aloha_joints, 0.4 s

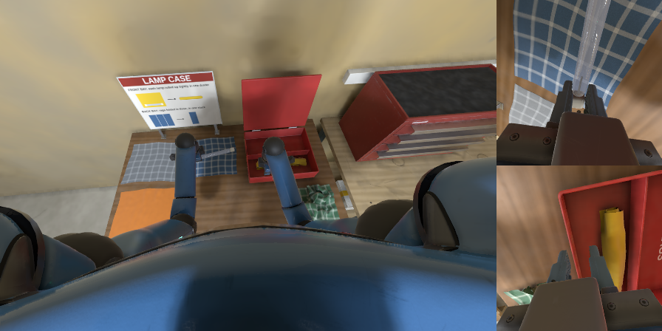R joints -14 1 115 -1 -111 -76, 431 -130 137, 8 1 -100, 100 0 8, 30. L joints -2 10 96 -3 -91 -78, 553 208 104, 26 4 -97, -95 -17 -26, 21. Torso joints 774. Base. Head -6 63. Camera 94 -8 860, 45 -5 -89, -10 -99 0
[-0.039, 0.178, 1.675, -0.053, -1.595, -1.367, 0.23, -0.251, 0.010, 2.010, -0.018, -1.938, -1.331, 0.32, 0.774, 0.000, 0.000, 0.000, -0.102, 1.098]

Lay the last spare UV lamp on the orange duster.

[-0.031, 0.177, 1.674, -0.047, -1.593, -1.374, 0.15, -0.260, 0.013, 2.008, -0.021, -1.940, -1.324, 0.32, 0.774, -0.004, 0.044, 0.002, -0.102, 1.098]
